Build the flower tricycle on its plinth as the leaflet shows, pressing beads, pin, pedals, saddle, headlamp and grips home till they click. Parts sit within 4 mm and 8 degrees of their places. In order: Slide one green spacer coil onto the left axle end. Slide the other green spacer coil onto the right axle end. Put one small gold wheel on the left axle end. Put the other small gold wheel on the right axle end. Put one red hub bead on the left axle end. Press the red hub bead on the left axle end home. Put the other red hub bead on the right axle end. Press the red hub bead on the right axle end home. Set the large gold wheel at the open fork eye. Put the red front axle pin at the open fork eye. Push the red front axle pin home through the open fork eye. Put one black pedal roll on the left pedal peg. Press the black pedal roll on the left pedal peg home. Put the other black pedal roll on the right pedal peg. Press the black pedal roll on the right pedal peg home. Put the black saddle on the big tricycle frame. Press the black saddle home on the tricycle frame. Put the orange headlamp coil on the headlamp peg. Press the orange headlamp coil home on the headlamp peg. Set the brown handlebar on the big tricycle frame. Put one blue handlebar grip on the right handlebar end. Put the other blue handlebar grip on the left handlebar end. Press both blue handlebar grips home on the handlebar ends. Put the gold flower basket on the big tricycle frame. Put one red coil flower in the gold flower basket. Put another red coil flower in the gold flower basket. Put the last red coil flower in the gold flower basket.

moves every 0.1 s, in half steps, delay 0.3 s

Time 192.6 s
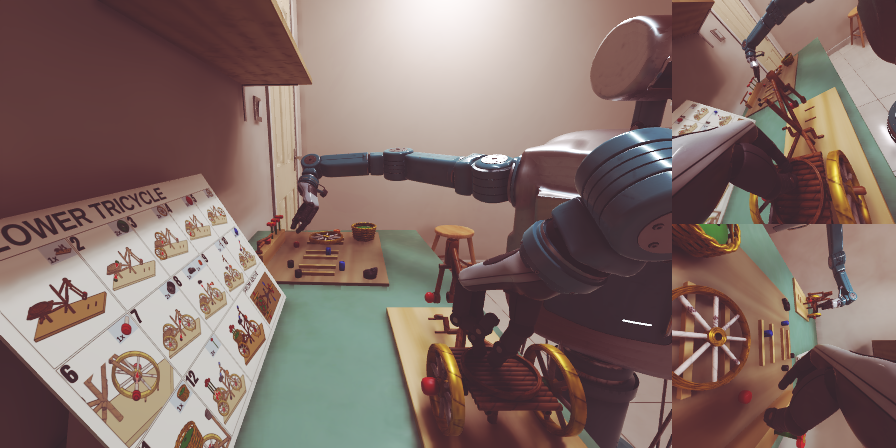C515 R471565478449582474543499410018t515523624i516570626m506543574e549519495 L543560325499600501549501413000t515462624i516443625m506456574e621525304

hold
Li498488503
hold
Lt501503501
hold
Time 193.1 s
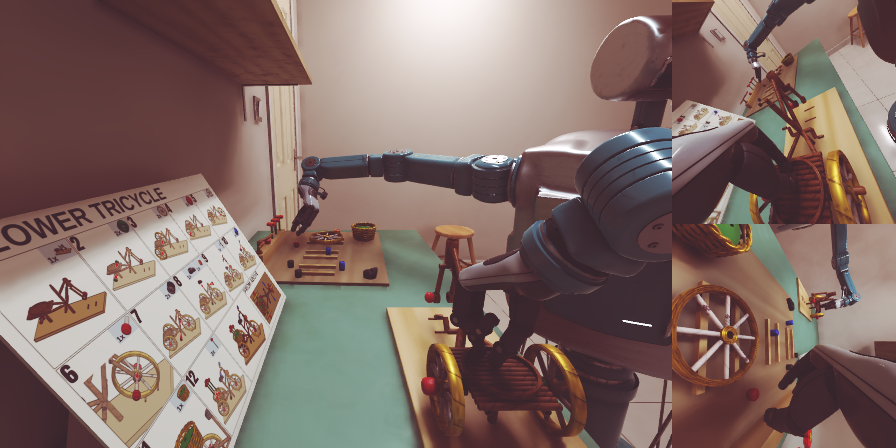C515 R471567479448582475544500410018t515523624i516570626m506543574e549521495 L543560325499600501549501413000t515462624i516443625m506456574e621525304

Li498487502
hold
hold
Li498487502
R498502499
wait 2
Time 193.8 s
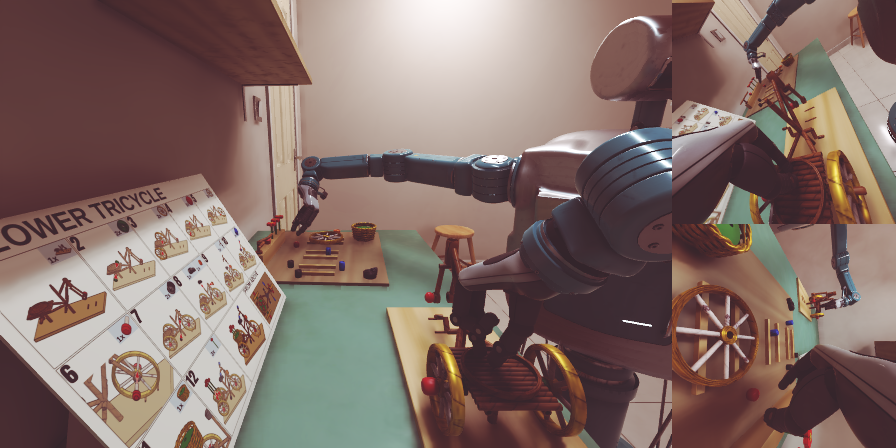C515 R471567479448582475544500410018t515523624i516570626m506543574e549520495 L543560325499600501548501413000t515463624i516444626m506456574e621525304

hold
R496508498 Li498488502
R496518498 Lt502503501
R497530497e502514501
R497538497e502520501
R496538498e501516498
R498534499503500499500e498510499
